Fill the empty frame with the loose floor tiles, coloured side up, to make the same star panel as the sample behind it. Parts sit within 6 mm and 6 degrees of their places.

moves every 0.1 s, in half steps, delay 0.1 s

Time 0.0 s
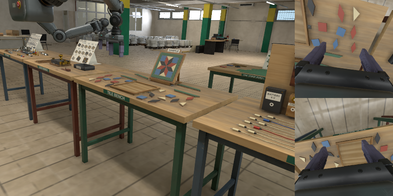C517 R453544624500600500428500569094e435447559 L412547737500600500428500569094e330521713

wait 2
L503500506503502499500
L510498515508504498500
L515496522515508494500
L521494532518512492500
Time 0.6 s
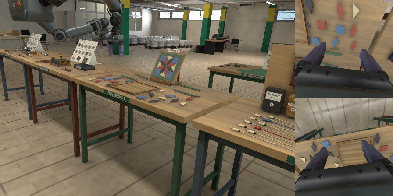C517 R453544624500600500428500569094e435447559 L414547739501600504429498571094e331520714

L526492540521514491500
L534488546526518490500
L540484552532522488500
L546482558536526486500
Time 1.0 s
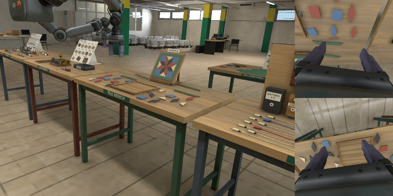C517 R453544624500600500428500569094e435447559 L420545748510597522438489578094e330519719

L552476559537530487500
L554472558537536487500
L556470555540540486500
L558470551542544487500e487476552
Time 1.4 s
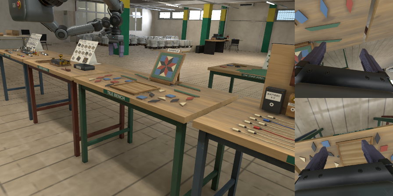C517 R453544624500600500428500569094e435447559 L432539761527586543456471585094e330515726

L559472547540548490500e485470558
L554476542536552493500e484468557
L548486534534554496500e482466556
L537494528532558500500e479462557
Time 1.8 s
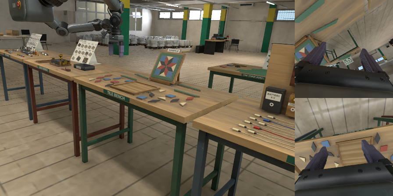C517 R453544624500600500428500569094e435447559 L445533772553567552490444582094e327506741

L522506526528558504500e475460557
L504518525522558510500e473456556
L484532528516558516500e470452557
L461540533509556521500e467448555
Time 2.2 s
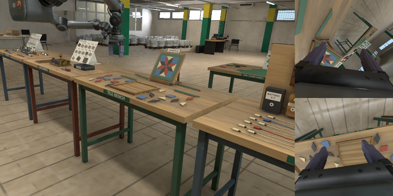C517 R453544624500600500428500569094e435447559 L447536777567563539523432569094e323500750

L434546541501552526500e463446553
L405546554495546529500e456442553
L373542571490538531500e446440555
L337530590484528532500e433436554
